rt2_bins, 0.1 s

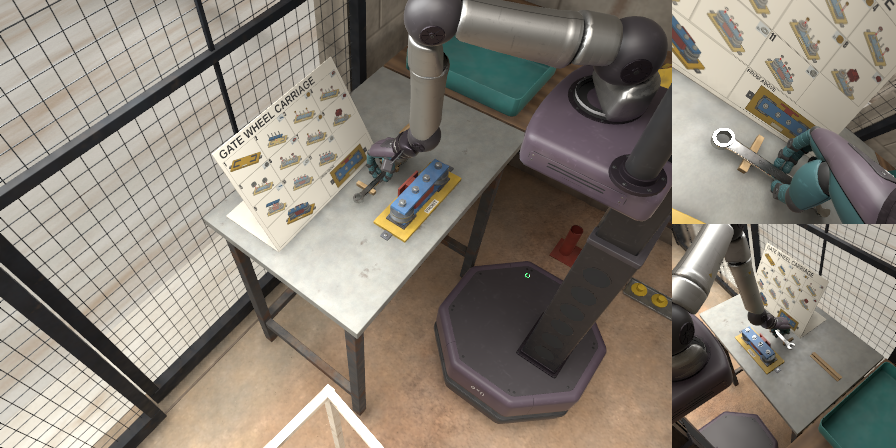R 481 152 822, 0 -1 -100, 100 -3 0, 16, tips 15 30 124, 24 61 126, 6 61 126, -10 40 66, -22 39 60. Base. Camera -75 898 1883, 42 -42 -81, -76 -65 -6

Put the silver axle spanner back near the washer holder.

0 128 128 128 128 128 128 255 128 130 127 128 128 127 128 128 128 128 128 127 128 128 128 128 128 128
